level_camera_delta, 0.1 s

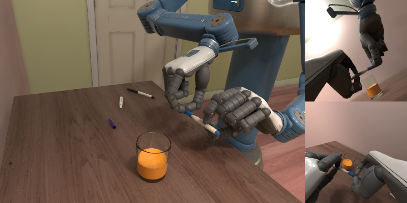R 101 292 526, -6 95 -31, -86 -21 -47, 0, tips 25 52 154, 26 78 157, 9 64 89, -14 60 80, -31 59 72. L 143 281 447, -88 34 -33, 31 94 15, 0, tips 25 -51 155, 26 -76 157, 9 -64 89, -15 -60 80, -31 -59 72. Camera 394, 3 44 90, 100 -6 0

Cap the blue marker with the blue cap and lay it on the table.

R501500496501499501500t500510497i502488492m500499500r500500500l501500501 L500500500t501489494i502510494m500500501r500499500l501500501
